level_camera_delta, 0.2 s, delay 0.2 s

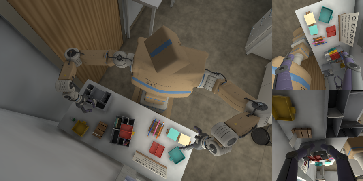R -318 1127 226, 37 90 -23, 51 1 86, 15, tips 0 -16 146, 0 16 146. L 295 932 18, -23 96 16, -65 -3 -76, 126, tips 0 75 146, 0 -74 147. Base. Camera 1316, 0 95 30, 100 0 0

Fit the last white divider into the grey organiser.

R507500462504495496501i500500500 L500499501500500500500 B500500500
